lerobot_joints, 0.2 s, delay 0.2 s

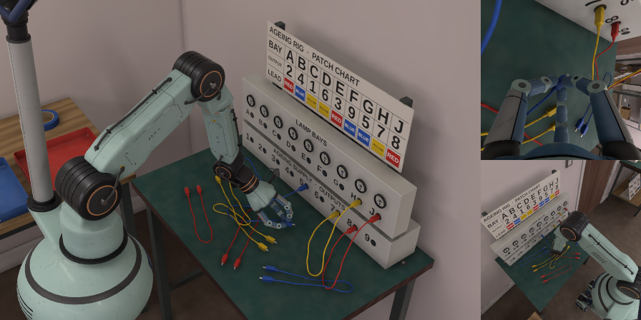R joints -8 54 111 68 -40 46, 533 -68 807, 45 -53 -72, -43 -83 34, 10, tips 0 -14 145, 9 5 144, -12 9 146. Torso joints 311. Base. Camera -317 -1074 2090, 44 64 -63, 82 -57 0
{"j1.pos": -8.2, "j2.pos": 53.6, "j3.pos": 111.5, "j4.pos": 68.2, "j5.pos": -39.9, "j6.pos": 46.3, "grip.pos": 7, "thumb_x.pos": 0.0, "thumb_y.pos": -14.2, "thumb_z.pos": 145.3, "index_x.pos": 9.1, "index_y.pos": 5.3, "index_z.pos": 144.1, "middle_x.pos": -11.8, "middle_y.pos": 8.6, "middle_z.pos": 145.8, "t1.pos": 311.5, "forward.pos": 0.0, "left.pos": 0.0, "turn_left.pos": 0.0}

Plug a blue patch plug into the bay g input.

{"j1.pos": -4.4, "j2.pos": 46.0, "j3.pos": 120.0, "j4.pos": 49.7, "j5.pos": -39.1, "j6.pos": 50.5, "grip.pos": 0, "thumb_x.pos": 0.0, "thumb_y.pos": -3.7, "thumb_z.pos": 140.5, "index_x.pos": 1.0, "index_y.pos": 0.5, "index_z.pos": 139.4, "middle_x.pos": 0.2, "middle_y.pos": -0.4, "middle_z.pos": 138.7, "t1.pos": 311.6, "forward.pos": 0.0, "left.pos": 0.0, "turn_left.pos": 0.0}
